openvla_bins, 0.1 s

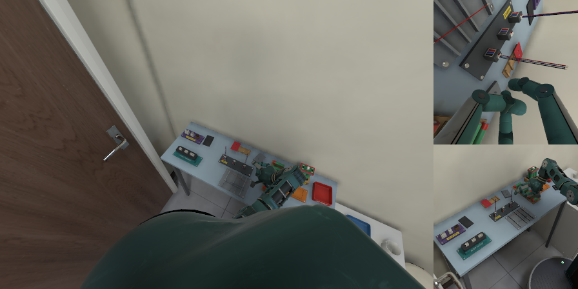R 206 110 831, -32 -33 89, 28 -93 -25, 16, tips 0 22 123, 12 7 152, -12 7 152. Base. Head -35 55. Camera 824, 0 -57 -82

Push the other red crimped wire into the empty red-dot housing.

128 130 128 122 132 140 28 128 128 128 128 128 128 128 128 128 128 128 128 128 128
